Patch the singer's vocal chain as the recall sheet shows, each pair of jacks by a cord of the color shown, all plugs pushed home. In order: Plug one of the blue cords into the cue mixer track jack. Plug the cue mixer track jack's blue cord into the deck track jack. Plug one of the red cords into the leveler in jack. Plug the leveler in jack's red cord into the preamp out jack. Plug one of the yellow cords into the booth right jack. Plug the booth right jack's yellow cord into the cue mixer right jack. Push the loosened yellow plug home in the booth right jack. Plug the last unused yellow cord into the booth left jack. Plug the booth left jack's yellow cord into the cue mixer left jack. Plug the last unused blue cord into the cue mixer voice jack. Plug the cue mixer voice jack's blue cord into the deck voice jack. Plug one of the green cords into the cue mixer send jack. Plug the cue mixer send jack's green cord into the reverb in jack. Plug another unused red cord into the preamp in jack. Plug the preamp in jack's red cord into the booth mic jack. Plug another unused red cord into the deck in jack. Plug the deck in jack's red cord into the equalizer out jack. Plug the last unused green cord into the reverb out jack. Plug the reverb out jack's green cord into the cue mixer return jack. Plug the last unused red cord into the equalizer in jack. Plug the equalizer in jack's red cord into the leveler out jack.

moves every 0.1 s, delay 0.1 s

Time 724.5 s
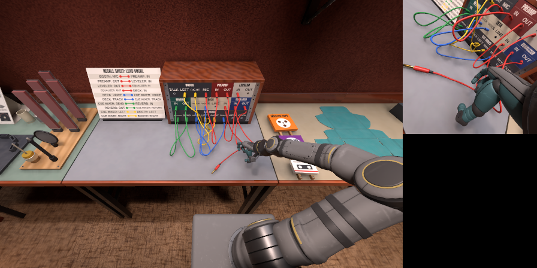C549 R547659351483598494465500594034t513507593i513571594m505537562e582565272 E500549

R481491501496492509500t501511498i501490499
R478492501494490512500t500505499
R476493502493489514500i500496500
R476496502492489515500
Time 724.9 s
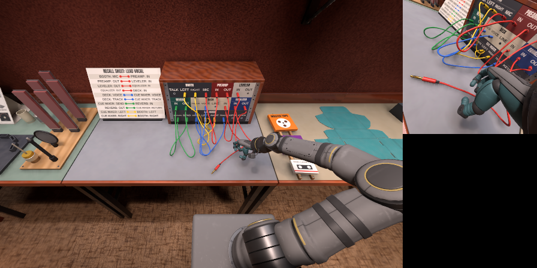C549 R540657351474596487457500590018t514518590i514560592m505537562e585568272 E500549

R476499502491489515500t500501500
R476504501491488514500t501503500i500499500
R477508500491488514500t500501500i500497499
R479515498490489514500t500501500i500499500
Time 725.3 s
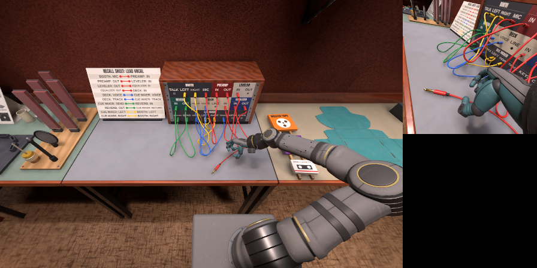C549 R532656351461588474446501584015t514520590i514558592m505537562e590577277 E500549

R481520495490489513500t500501500
R484523493492492510500i500501500
R487523492495494506500
R491518494
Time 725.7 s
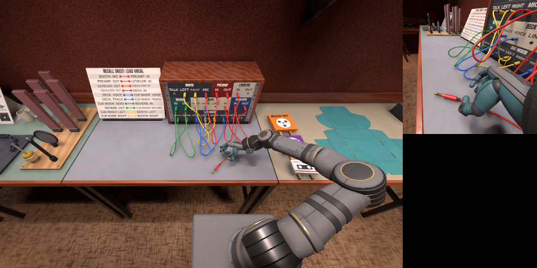C549 R526662349453579460436501577014t514521590i514557592m505537562e592589284 E500549

R494514496
R496508498
R498505498
R499502499
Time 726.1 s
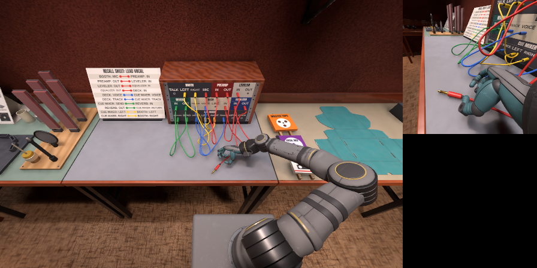C549 R524667348453578458435501576014t514521590i514557591m505537562e592593287 E500549

hold
hold
R498502499
R496505496500501501500
R492509493500502501500
